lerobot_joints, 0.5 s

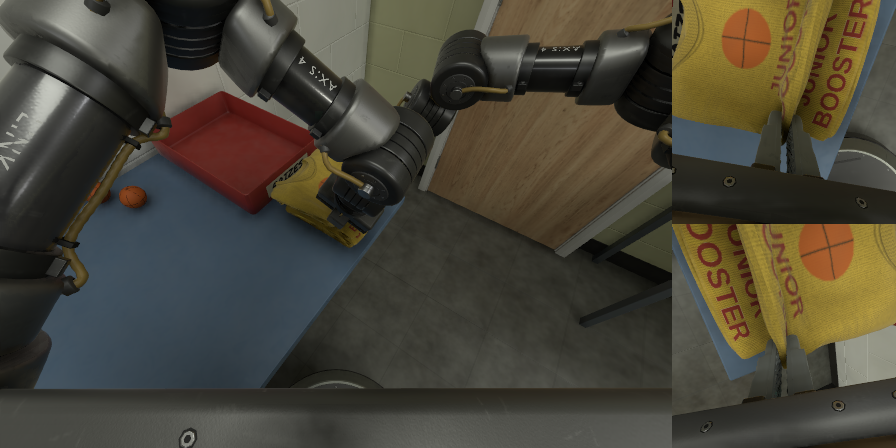R joints 101 23 -109 95 -53 4 18, 596 -91 900, 20 32 -93, 52 76 38, 7. L joints 116 -17 -119 107 -69 -3 -4, 476 -9 899, 42 16 -89, -48 -79 -37, 7. Torso joints 673. Base. Head 0 54. Camera 123 0 1358, 58 0 -81, 0 -100 0
{"right_j1.pos": 101.2, "right_j2.pos": 23.1, "right_j3.pos": -108.5, "right_j4.pos": 94.8, "right_j5.pos": -53.4, "right_j6.pos": 3.7, "right_j7.pos": 18.0, "right_grip.pos": 7, "left_j1.pos": 116.0, "left_j2.pos": -17.0, "left_j3.pos": -119.4, "left_j4.pos": 107.2, "left_j5.pos": -69.2, "left_j6.pos": -2.6, "left_j7.pos": -3.6, "left_grip.pos": 7, "t1.pos": 672.6, "forward.pos": 0.0, "left.pos": 0.0, "turn_left.pos": 0.0, "pan.pos": -0.1, "tilt.pos": 54.4}

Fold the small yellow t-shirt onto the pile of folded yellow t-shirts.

{"right_j1.pos": 99.6, "right_j2.pos": 25.9, "right_j3.pos": -109.2, "right_j4.pos": 97.7, "right_j5.pos": -52.5, "right_j6.pos": 1.5, "right_j7.pos": 17.2, "right_grip.pos": 4, "left_j1.pos": 114.1, "left_j2.pos": -20.2, "left_j3.pos": -119.6, "left_j4.pos": 105.4, "left_j5.pos": -69.6, "left_j6.pos": -3.1, "left_j7.pos": -1.9, "left_grip.pos": 4, "t1.pos": 672.5, "forward.pos": 0.0, "left.pos": 0.0, "turn_left.pos": 0.0, "pan.pos": -0.1, "tilt.pos": 54.4}
